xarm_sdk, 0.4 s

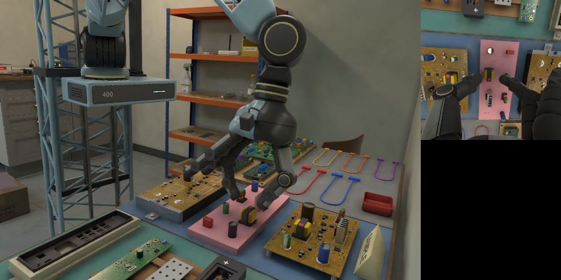R 783 -104 73, -2 -18 -98, -98 -18 6, 35, tips 0 -30 175, 30 123 159, 0 28 178, -30 120 161. Camera 1084 -544 315, -66 71 -26, 72 69 5
arm.set_servo_cartesian([782.7, -103.8, 72.5, 176.7, -10.2, -78.9])
arm.set_gripper_position(196)
arm.move_thumb(0.0, -30.2, 175.5)
arm.move_index(30.3, 122.9, 158.7)
arm.move_middle(0.0, 28.2, 178.0)
arm.move_ring(-30.3, 120.5, 160.8)

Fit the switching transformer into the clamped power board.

arm.set_servo_cartesian([785.7, -104.2, 66.3, 177.1, -10.0, -79.0])
arm.set_gripper_position(201)
arm.move_thumb(0.0, -30.7, 175.6)
arm.move_index(30.3, 124.7, 157.5)
arm.move_middle(0.0, 28.6, 178.1)
arm.move_ring(-30.3, 124.5, 156.8)
